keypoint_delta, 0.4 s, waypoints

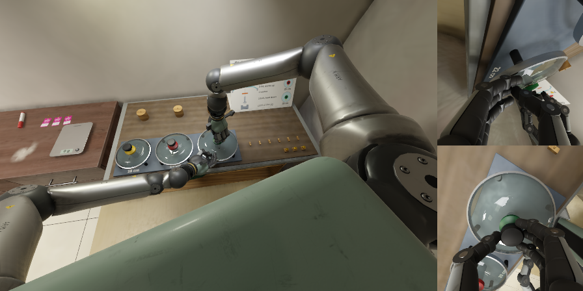R -6 614 422, 0 100 1, 65 1 -76, 35, tips 0 -24 144, 23 18 145, 0 29 147, -23 16 145. L -37 658 323, 49 58 65, -51 -42 75, 0, tips 0 10 141, 23 10 139, 0 -3 146, -23 2 144. Base. Camera 736, 0 86 51, 100 0 0

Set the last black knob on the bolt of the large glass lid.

R503501502540501500458501503t500519493i500493498m500478493r500498500 L499503503501501500501501500t500496498i500492505m500503498r500501499 B500500500
